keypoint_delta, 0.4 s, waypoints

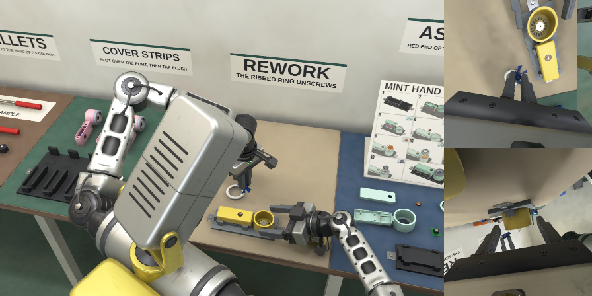R 91 961 724, -84 37 39, -42 0 -91, 76. L 28 911 821, 1 100 3, -74 3 -67, 13. Base. Camera 1004, -3 69 73, 100 4 0

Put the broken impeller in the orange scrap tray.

R529454490495522469541558512 L441501602507501512494499512 B500500500
